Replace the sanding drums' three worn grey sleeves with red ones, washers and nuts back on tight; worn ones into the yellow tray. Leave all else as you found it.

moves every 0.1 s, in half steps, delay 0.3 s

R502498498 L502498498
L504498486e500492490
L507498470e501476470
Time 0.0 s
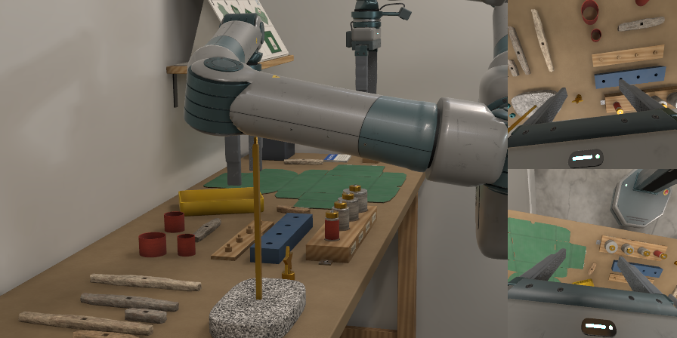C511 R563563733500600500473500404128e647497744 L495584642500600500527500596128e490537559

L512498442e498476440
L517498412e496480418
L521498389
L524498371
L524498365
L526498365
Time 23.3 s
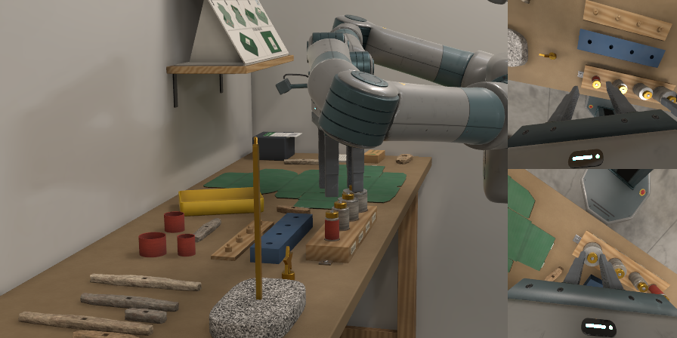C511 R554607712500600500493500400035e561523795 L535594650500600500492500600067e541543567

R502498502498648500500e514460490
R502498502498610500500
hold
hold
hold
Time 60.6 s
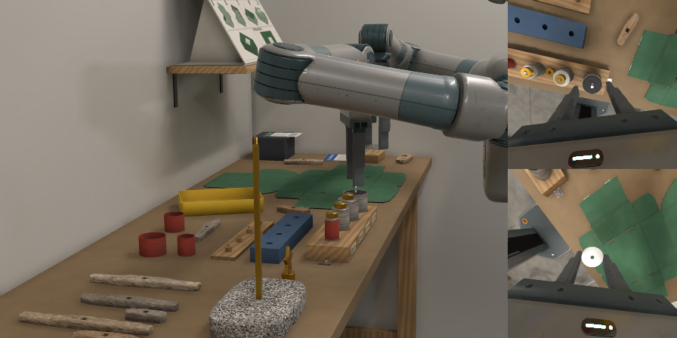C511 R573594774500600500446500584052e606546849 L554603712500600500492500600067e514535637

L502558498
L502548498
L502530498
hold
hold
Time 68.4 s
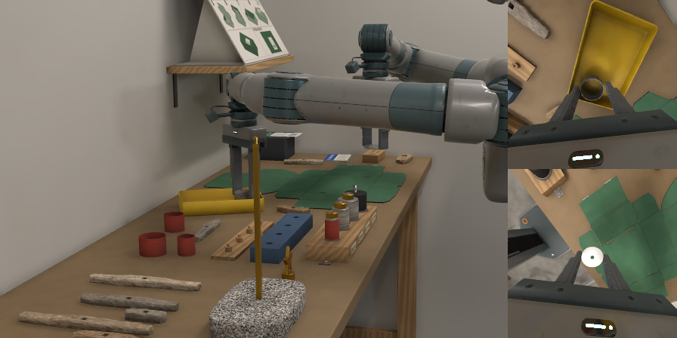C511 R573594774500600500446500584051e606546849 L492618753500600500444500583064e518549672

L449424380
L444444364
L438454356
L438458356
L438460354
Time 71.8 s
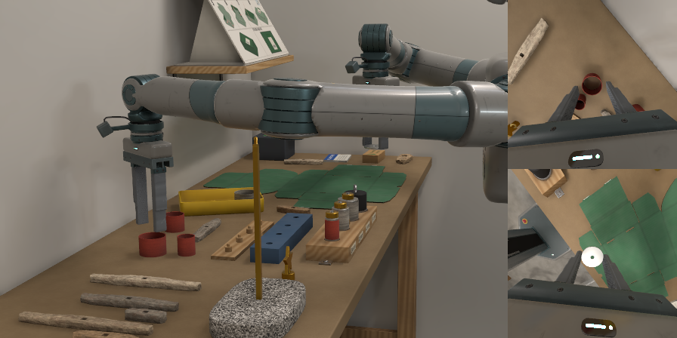C511 R573594774500600500446500584051e606547849 L446613661500600500443500582067e516548612

L506524500
L506540498
L504546498
L502544498
L502534500
L502522500
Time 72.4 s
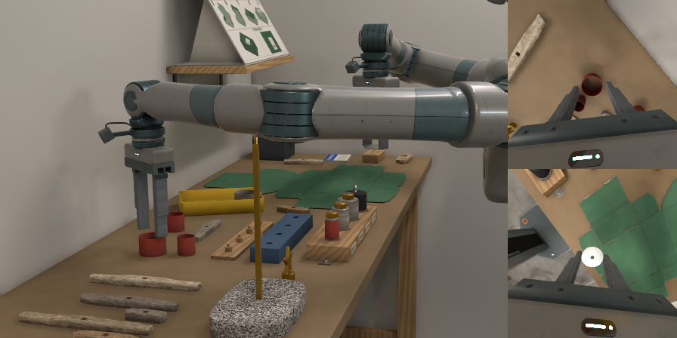C511 R573594774500600500446500584051e606547849 L447618661500600500443501582067e516550612

L502510500
hold
L502500500500500500497
hold
hold
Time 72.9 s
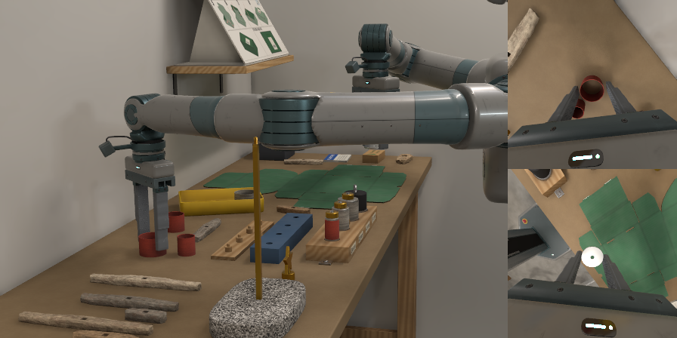C511 R573594774500600500446500584051e606547849 L447623661500600500443500582067e516553611

L502498500500500500497
hold
L502496500500500500497
hold
L502496500500500500497
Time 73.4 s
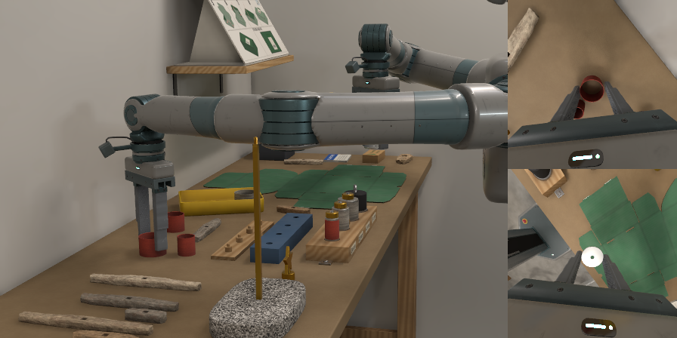C511 R573594774500600500446500584051e606547849 L447623661501600500443501582061e516553612

hold
L502498498500500502497
hold
hold
hold
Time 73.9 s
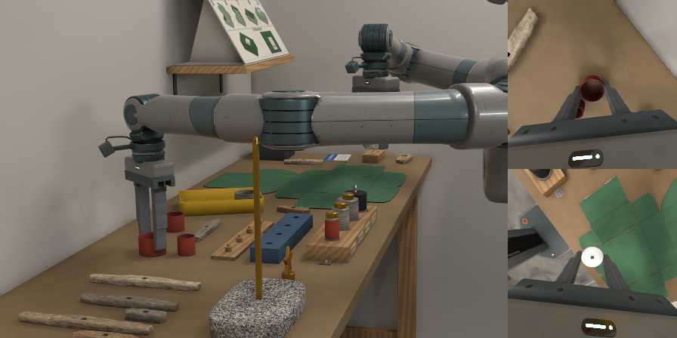C511 R573594774500600500446500584051e606547849 L447623661501600500443501582054e516553612

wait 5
L502480498
L502456498
L502418500
L506388502
L522370509
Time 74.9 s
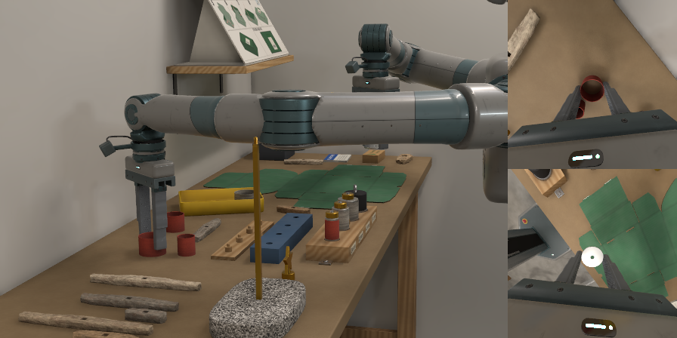C511 R573594774500600500446500584051e606547849 L447621661500600500443500582054e516552611

L541368519
L573392534
L601422547
L624454556500500498500e517470464
L636476560
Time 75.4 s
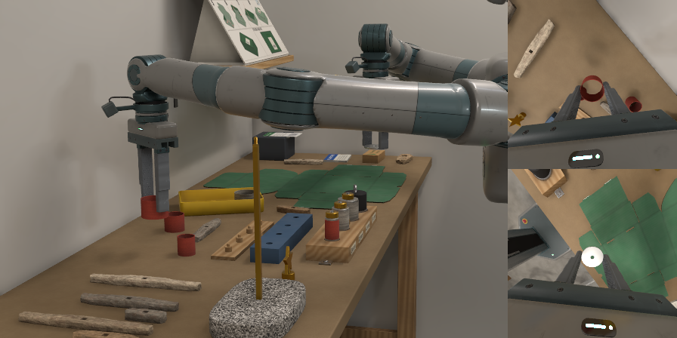C511 R573594774500600500446500584051e606547849 L451599664499600500443500582054e518541610

L640490562
L644494564
L644496566
L644496566
L644498566
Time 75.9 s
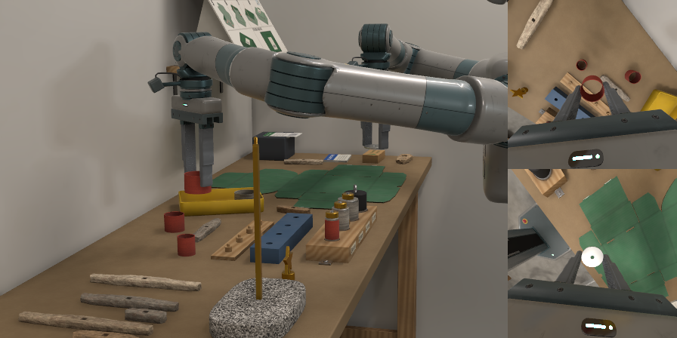C511 R573594774500600500446500584051e606547849 L472593674499600499443500582054e520537604

L644498566
L644498566e493484530
L644496566e491480540
L644498566e491474548
L644498566e488476560
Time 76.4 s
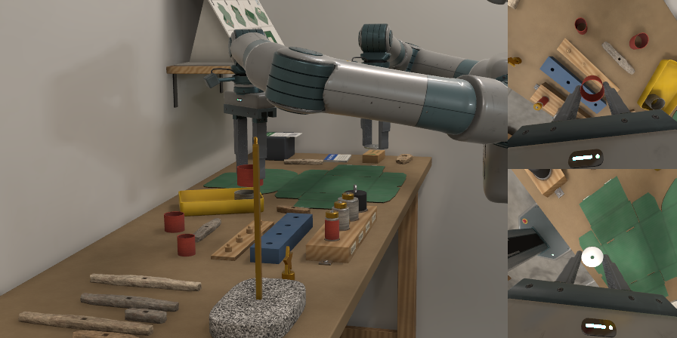C511 R573594774500600500446500584051e606547849 L499593686499600499443500582054e521535604

L644498566
L644498566
L644498566
L640498564
L628504560e495472598
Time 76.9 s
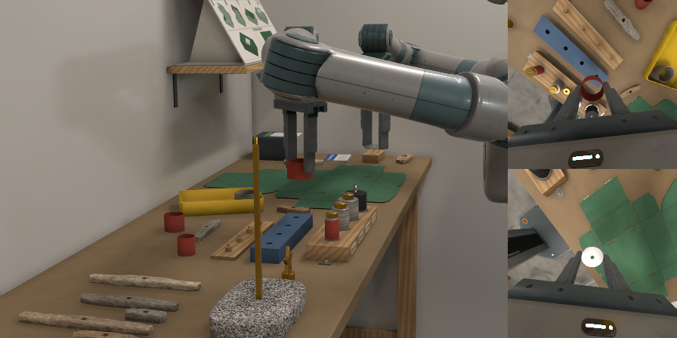C511 R573594774500600500446500584051e606547849 L528592700499600499443500582054e519529616

L613512551
L581532534
L551548520
L526554509
L512548502
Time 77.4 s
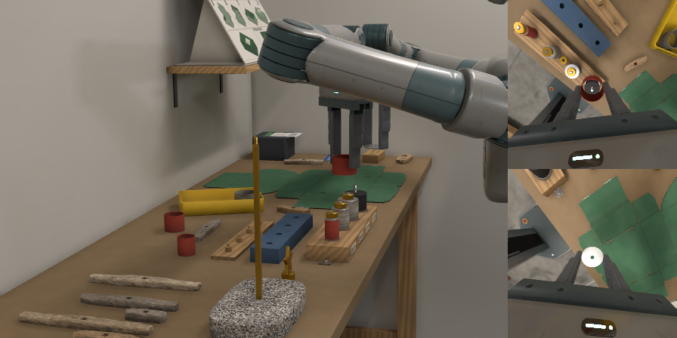C511 R573594774500600500446500584051e606547849 L551594711499600499443500582054e518524634

L504530500
L504516498
hold
hold
hold
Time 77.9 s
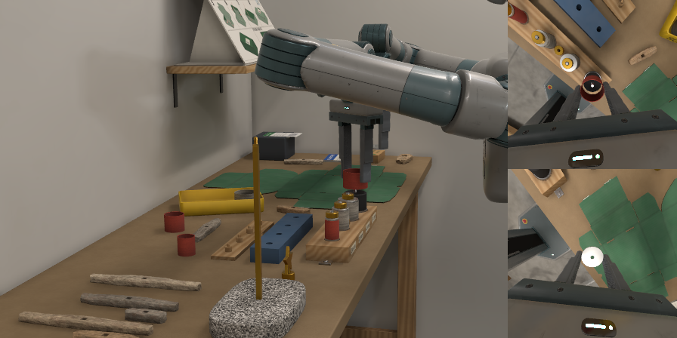C511 R573594774500600500446500584051e606547849 L554602712500600499443501582054e516529637

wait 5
L502502496506500504500
L504504496512500508500
L504506494514500510500
L504506494514500508500
L502506496510500506500
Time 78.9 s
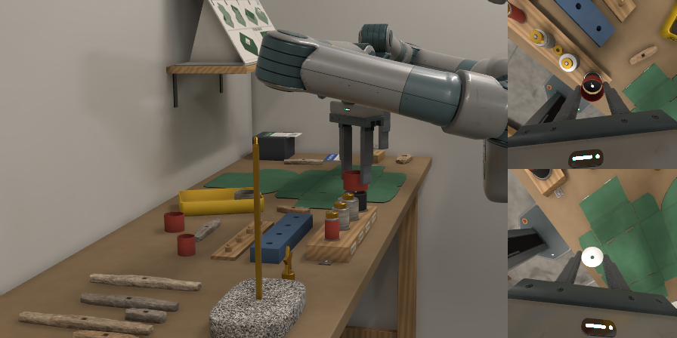C511 R573594774500600500446500584051e606547849 L554603712499600502443498582054e516529636

L502506498
L500506500502500500500
L500506500498500498500
L498506502494500496500
L500506500490500494500
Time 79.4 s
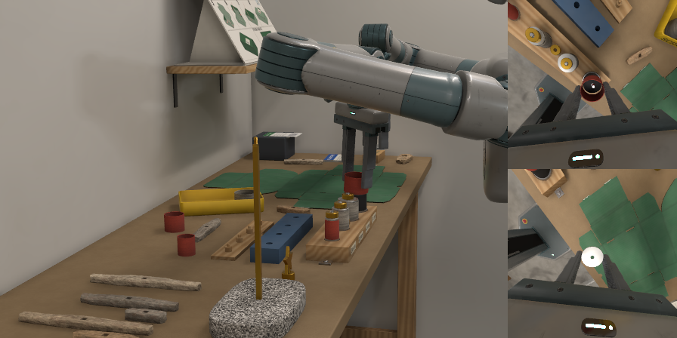C511 R573594774500600500446500584051e606547849 L555604712495600508443491582054e516530634

L500506500488500492500
L502506500488500492500
hold
hold
hold
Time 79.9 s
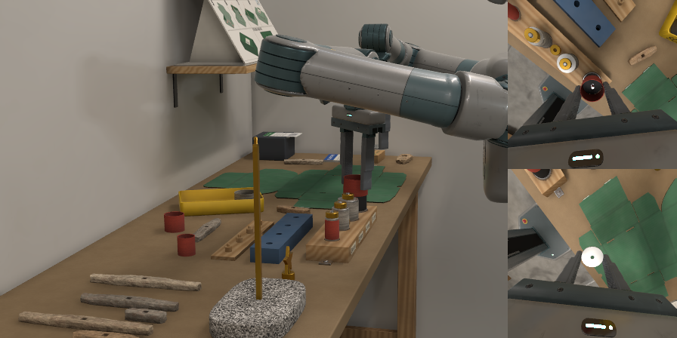C511 R573594774500600500446500584051e606547849 L554605712499600502443498582054e515532636

hold
L502510498
L502522498
L502534498e496520504
L500538498
L500536498
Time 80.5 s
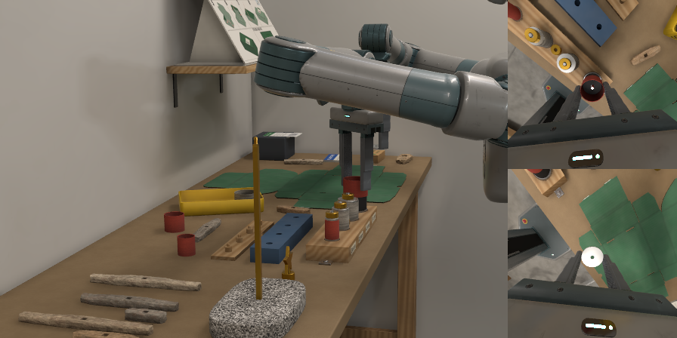C511 R573594774500600500446500584051e606547849 L554606712500600500443500582054e515532637

L502532498500500500511
L502526498
hold
hold
hold
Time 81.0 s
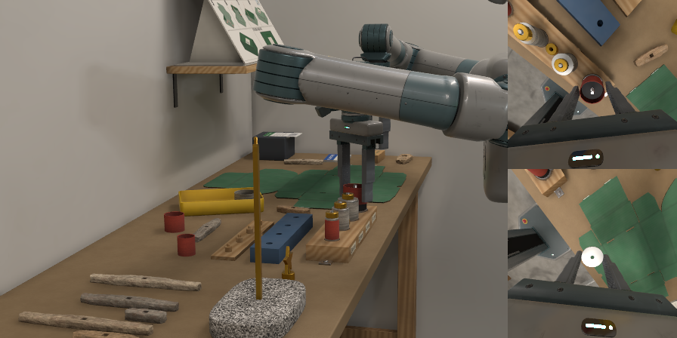C511 R573594774500600500446500584051e606547849 L554613712500600500443500582065e514536638

hold
hold
L500480498
L500458498
L500426496
R500498496 L500404490
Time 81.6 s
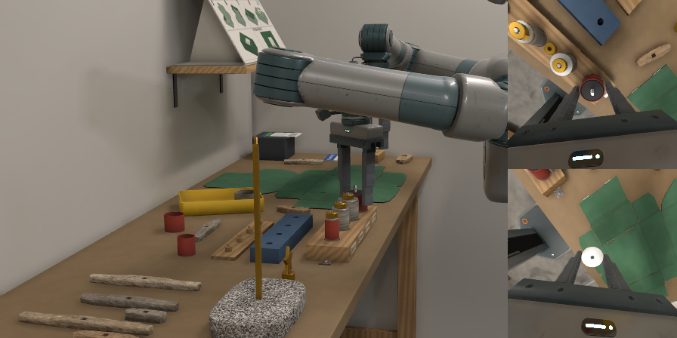C511 R573594774500600500446500584051e606547849 L554614712500600500443500582065e514537638

R497498480500496500500 L493404468500504500500
R489498458500492500500 L484418440500506500500e518456422
R480500425500484500500e425490456 L473446407500508500500
R471500397500478500500e398486433 L465468381500510500500
R464502375500472500500e379484410 L462484365500512500500
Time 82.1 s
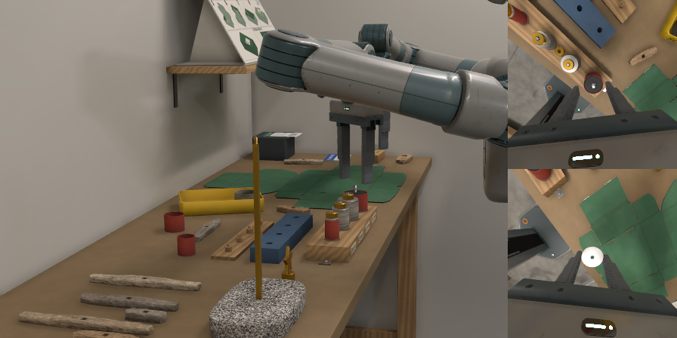C511 R572594773500600500445500583051e604546848 L553599709500600500444500583065e517527633

R460502363500470500500 L460494357500512500500
R460502357498468502500 L460496355498514500500
R460502355498468502500 L460498355498514500500
R460502355498466502500 L460496357498514500500e567542340
R460502355500466500500 L460496357498512500500e579538344
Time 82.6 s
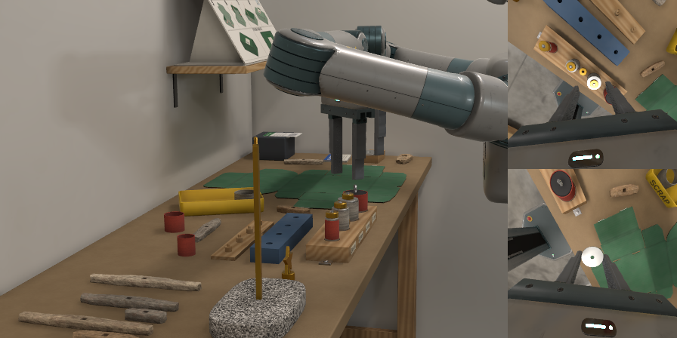C511 R566595753501600501433500574051e587544836 L547595688500600501450499586065e520528610

R462502359500468500500 L458496357498512500500
R464506367500470502500 L460496357498512500500
R469518387498474502500 L460496359498512500500
R477530411498480502500 L462496363498512500500
R486538444 L466496377498512502500
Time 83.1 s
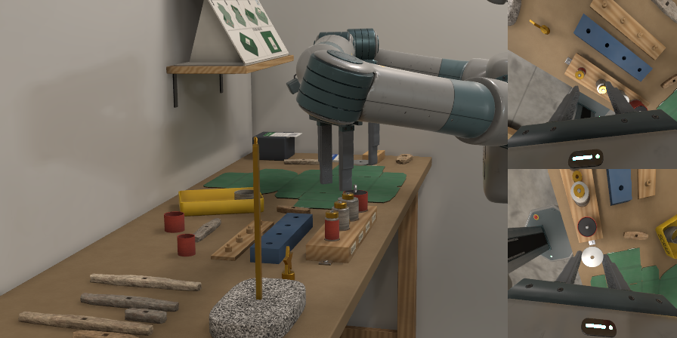C511 R557595723501600501418500557051e562543806 L537594658501600501458500591065e537538574

R493538472 L471496393498510502500
R498528490 L478498417498508502500
R502516498500498500500 L486498440
L491498464
hold
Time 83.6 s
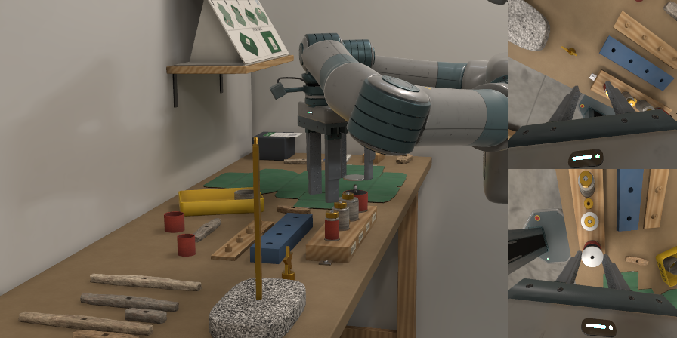C511 R554601712500600500413500549051e556546796 L531594636500600501465500594065e551544558

hold
hold
hold
hold
hold
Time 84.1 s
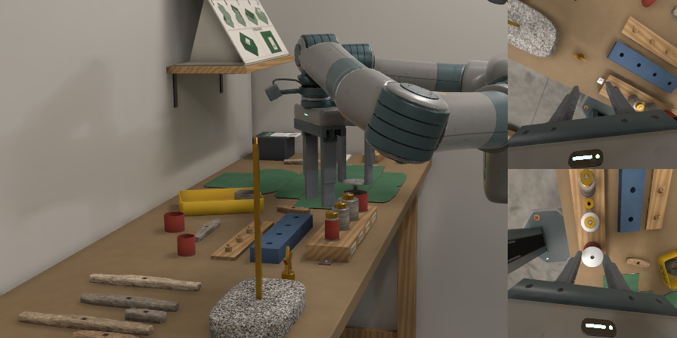C511 R554603712500600500413500549051e556548795 L529594630500600500466500594065e557547553

R502498504 Le500492502
R502498506 L502496504
hold
R504498504
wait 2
R502502500
R502508502
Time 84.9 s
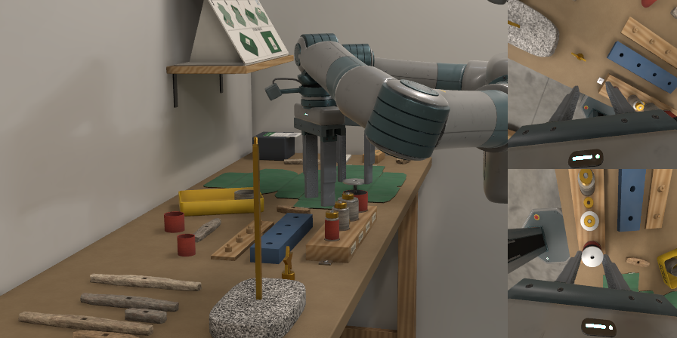C511 R554603712500600500413500549051e556548796 L529594630500600500466500594065e557546553

R502512502
R502512502
hold
R502504500
hold
hold
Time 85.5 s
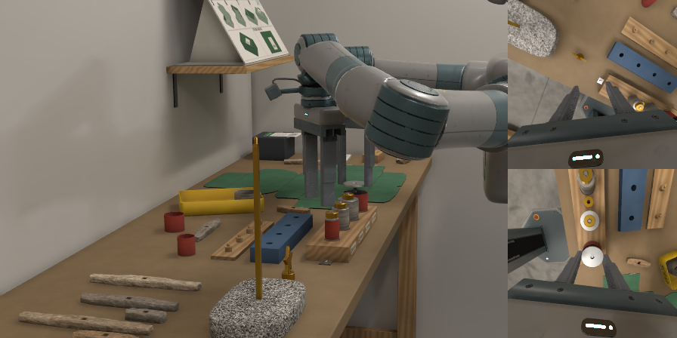C511 R554605712500600500413500549051e556550796 L529594630500600500466500594065e557545553

hold
R502504502
R502512502
R502516502
R504516502500500500510e500508502
R504512500e500504502
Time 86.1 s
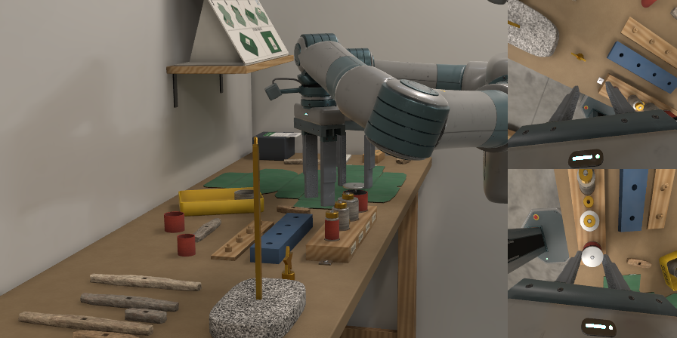C511 R554605712500600500413500549051e556550796 L529594630500600500466500594065e557545553

hold
hold
hold
R502498502
hold
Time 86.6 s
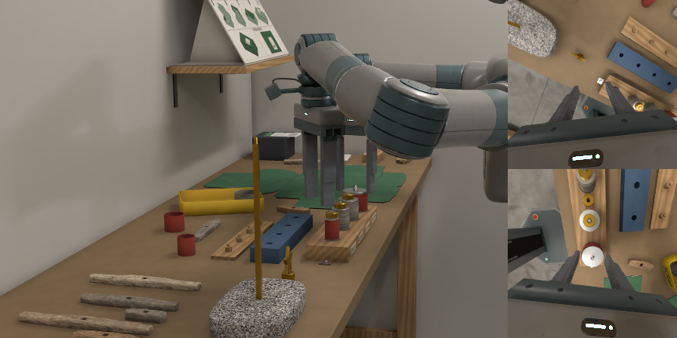C511 R554608712500600500413500549061e556551796 L529594630500600500466500594065e557545553

hold
R502482502
R502468498500500500497
R498460488
R495462472500500500494
R486474446
R478488419500500500492
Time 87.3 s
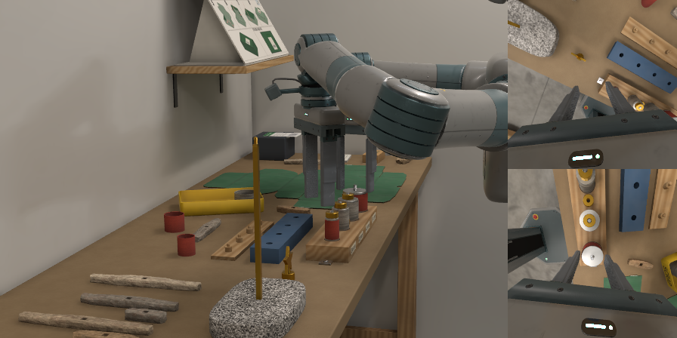C511 R554606712500600500413500549058e556549795 L529594630500600500466500594065e557545553

R473496397
R469500387498500502495
R473500393
R475500405498500502500
R482500425
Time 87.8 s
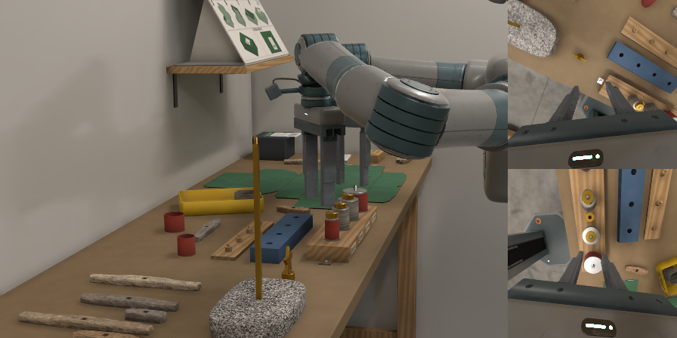C511 R551602702501600501413500549044e553547785 L529594630500600500466500594065e557545553

R488500446
R493500468
R496498484500500502497
hold
hold
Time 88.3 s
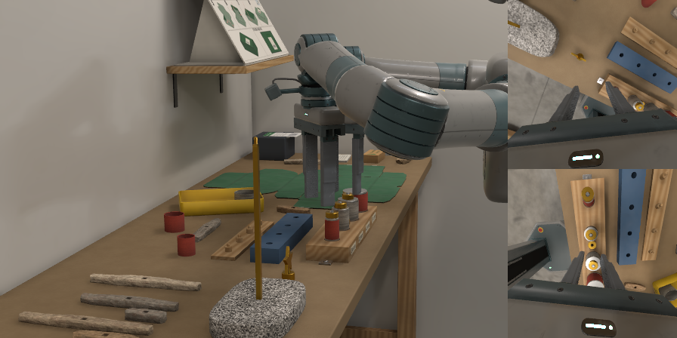C511 R546603684501600500413500549039e549546768 L529594630500600500466500594065e557545553

hold
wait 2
R502518498
R500538496
R500564494e498536500
R500576496
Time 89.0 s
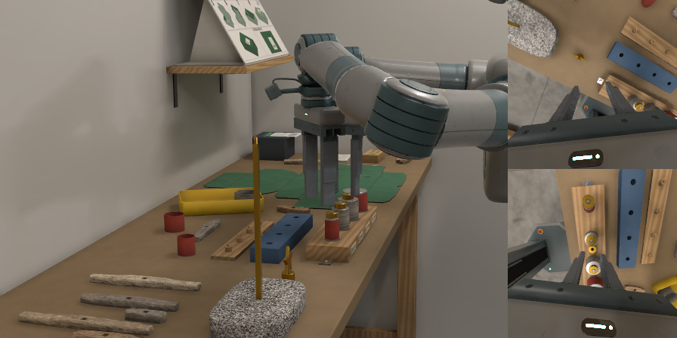C511 R545603682500600500413500549036e549546766 L529594630500600500466500594065e557545553

R502574500
R502558500
R502536502
hold
hold
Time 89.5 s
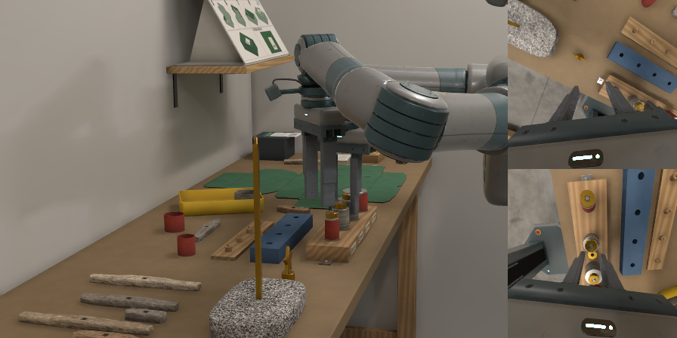C511 R545615681500600500413500549036e548553765 L529594630500600500466500594065e557546553

R504500502498500500463
hold
hold
R502498500500500500500
hold
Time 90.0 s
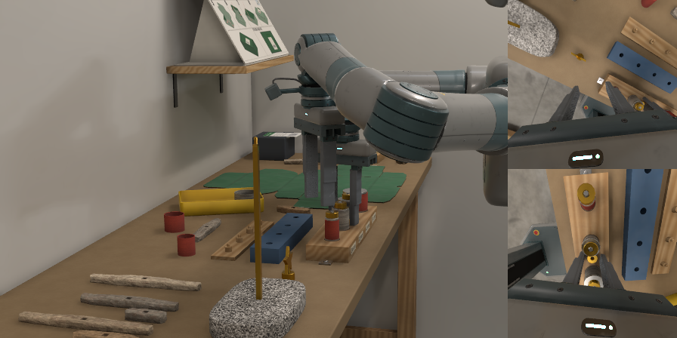C511 R545618681500600500413500549035e548555766 L529594630500600500466500594065e557546553

hold
hold
hold
R502478502
R502456502
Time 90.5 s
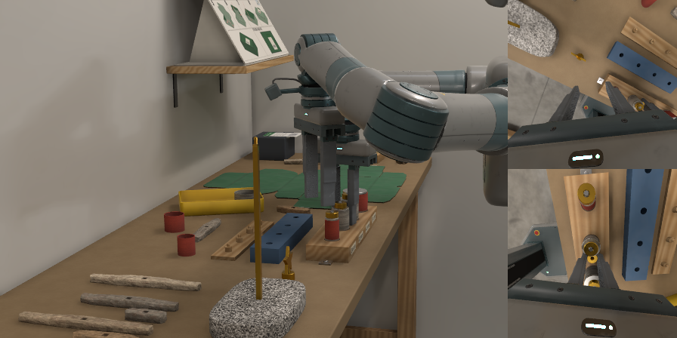C511 R545618681500600500413500549025e548555766 L529594630500600500466500594065e557546553

R502426502
R504408502
R508408512
R511420528
R518446559
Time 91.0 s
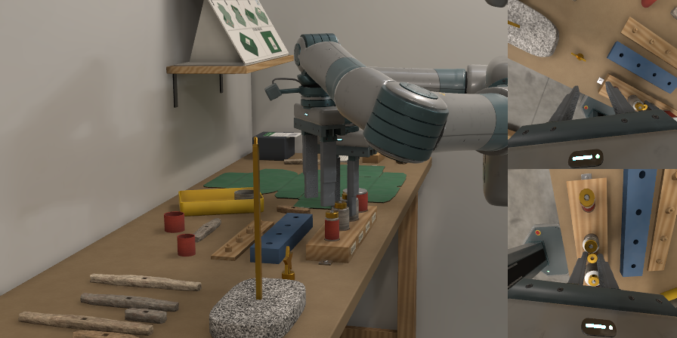C511 R545612681500600500413500549025e548552766 L529594630500600500466500594065e557546553

R527470589
R535488613
R538496627e529506619
R538498623e533506615
R535502607e533506603
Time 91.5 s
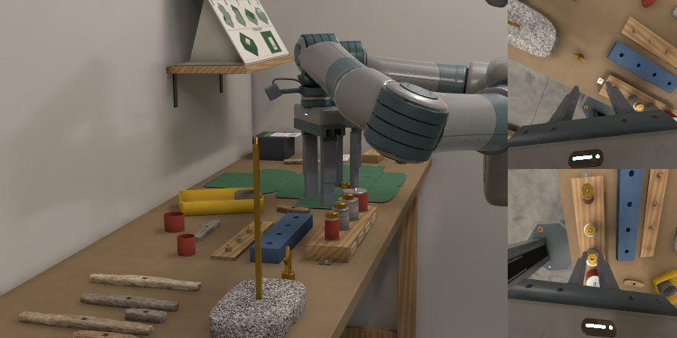C511 R547600690500600500413500549025e550545772 L529594630500600500466500594065e557546553

R526512579
R519520551
R511518526
hold
hold
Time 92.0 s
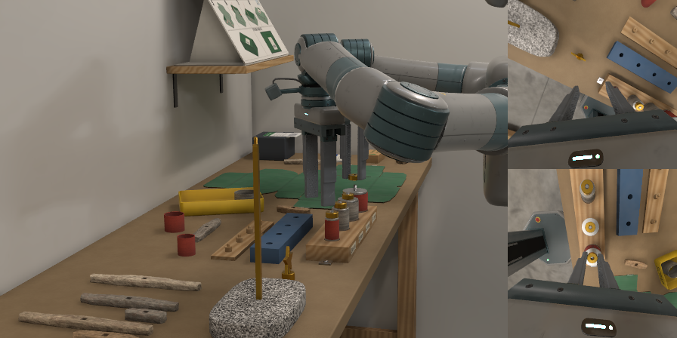C511 R554601711500600500413500549025e556547795 L529594630500600500466500594065e557546553

R502500502
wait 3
R502502500
R500508500
R500512500
R502514500
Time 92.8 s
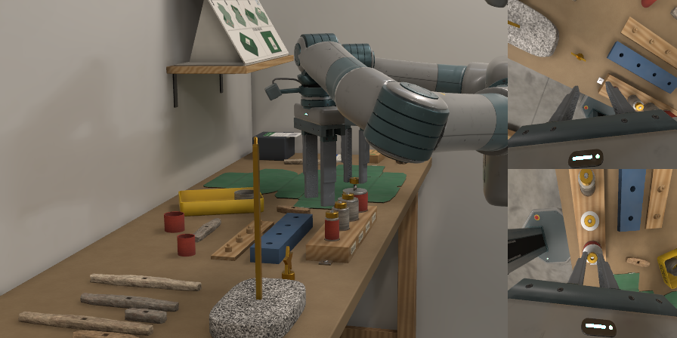C511 R554603712500600500413500549025e557548796 L529594630500600500466500594065e557546553

R502514500
R502514502
hold
hold
hold
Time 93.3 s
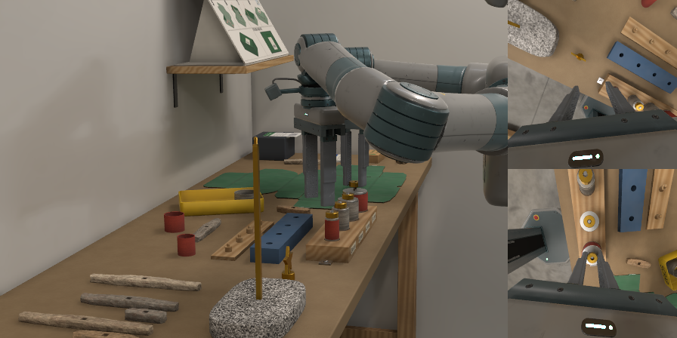C511 R554605712500600500413500549025e556550796 L529594630500600500466500594065e557546553

hold
R502504502500546500500
R502502502500592500500
R502502502500630500500
R502502502500648500500
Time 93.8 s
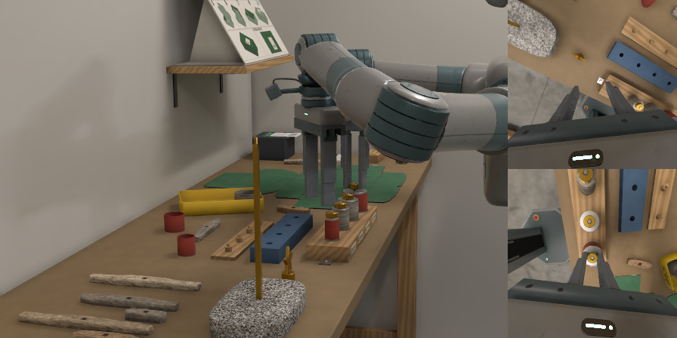C511 R554606712500600500413500549025e556550796 L529594630500600500466500594065e557546553

R502502502500654500500e504474502
R502502502500658500500
R502502502500658500500
R502502502500658500500
R502502502500658500500e506470502
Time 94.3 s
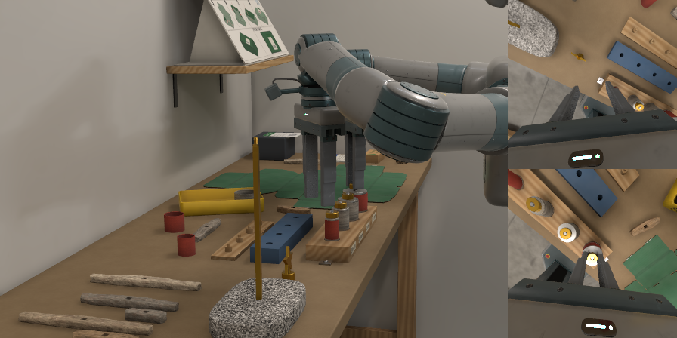C511 R554606712500600500487500599025e557545796 L529594630500600500466500594065e557546553

R502502502500658500500
R502502502500658500500
R502502502500658500500
R502502502500658500500
R502502502500658502500e508464498
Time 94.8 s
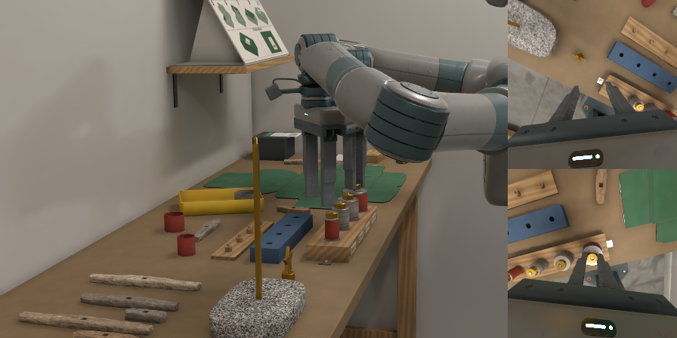C511 R554606712500600500578500562025e558540797 L529594630500600500466500594065e557546553

R502502502500660500500
R502502502500660500500
R502500502500660500500
R502500502500658500500e508462492
R502500502500658500500
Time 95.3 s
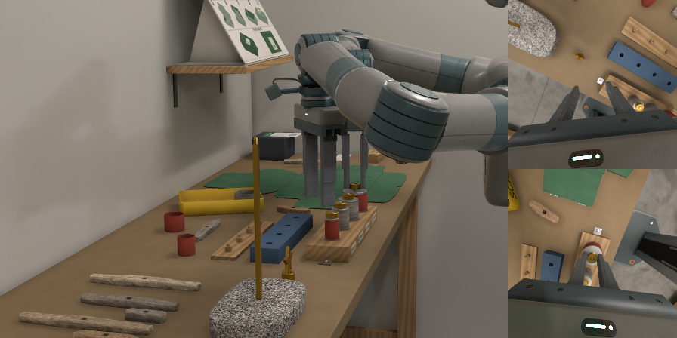C511 R554606712500600500594500465025e560533797 L529594630500600500466500594065e557547553

R502500502500658500500
R502500502500658500500
R502500502500656500500e512454488
R502500502500656500500
R502500502500656500500
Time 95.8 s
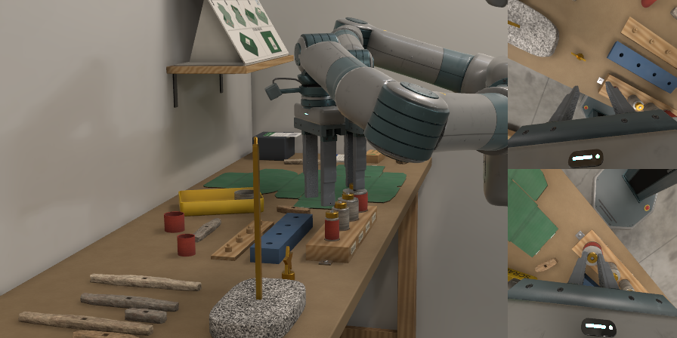C511 R554606712500600500528500404025e561527796 L529594630500600500466500594065e557546553

R502500502500658500500
R502500502500650500500
R502500502500618500500
R502500502500578500510
hold
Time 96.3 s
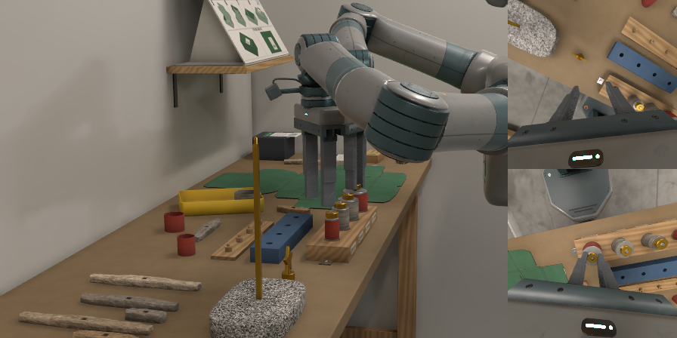C511 R554606712500600500426500433025e564517794 L529594630500600500466500594065e557546553

R502498502500518500500
hold
R504498500500494500500
R504498500500456500500e496510500
R502500500500412500500
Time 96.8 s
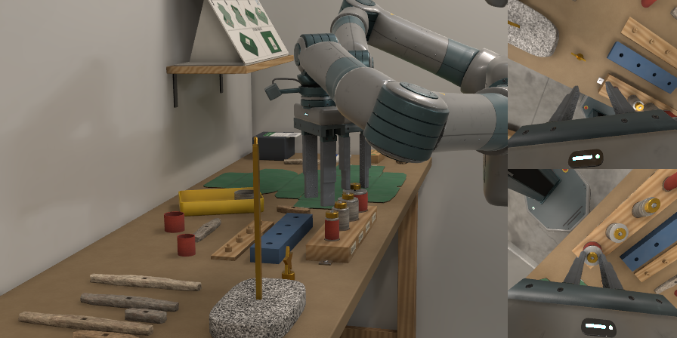C511 R554606712500600500407500462035e565514793 L529594630500600500466500594065e557546553

R502498502500374500500
R502498502500356500500
R502498502500350500500
R502500502500348502500e486544508
R502500500500346500500
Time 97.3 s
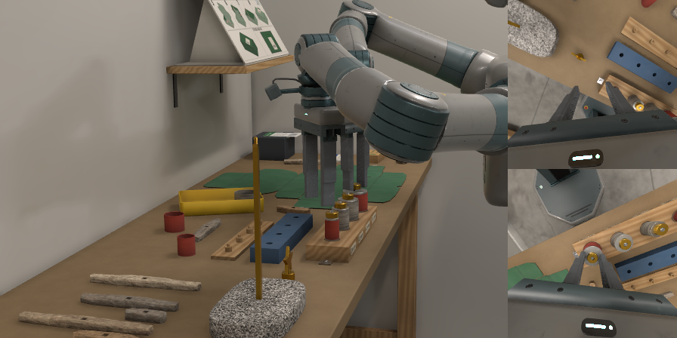C511 R554606712500600500439500420035e564519794 L529594630500600500466500594065e557547553

R502498500500346500500
R502500502500346500500
R502498502500346500500
R504500502500346500500e490538504
R504498500500346502500
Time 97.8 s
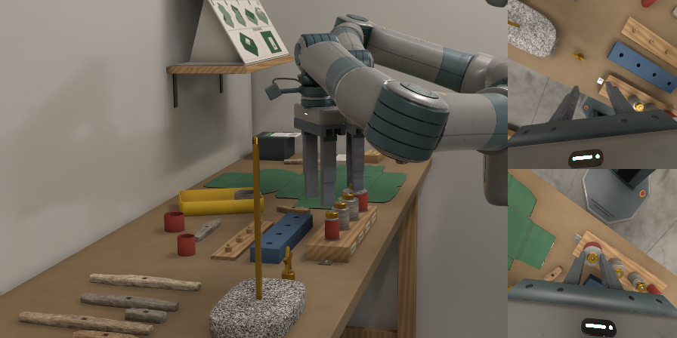C511 R554606712500600500534500406035e561527796 L529594630500600500466500594065e557546553

R502498500500346502500
R502498500500346502500
R502500502500346500500
R502500502500346500500
R502500502500344500500e494530500
